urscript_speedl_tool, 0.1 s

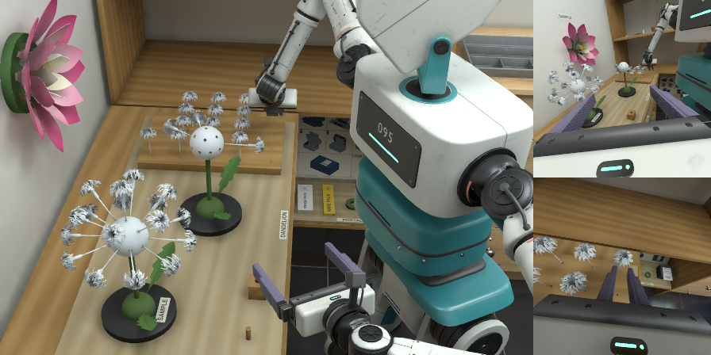R 34 1072 1755, 6 70 71, 100 -2 -6, 24. L 58 860 903, -39 17 90, 92 0 40, 128. Base. Camera 1924, 1 60 80, 100 -1 0

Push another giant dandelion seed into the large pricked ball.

speedl(in_tool([-0.003, 0.002, 0.125, 0.02, 0.04, -0.01]), a=5) # right
rq_move(208) # right
speedl(in_tool([0.000, 0.000, 0.000, 0.00, 0.00, 0.00]), a=5) # left
rq_move(0) # left
set_base([0.000, 0.000, 0.00])
